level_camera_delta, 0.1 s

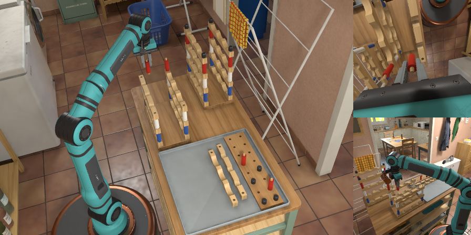R -237 1108 1466, 0 100 0, -96 0 -28, 21. Base. Camera 2300, -6 71 70, 100 8 0

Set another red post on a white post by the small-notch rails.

R460511527501500501479 B500500500
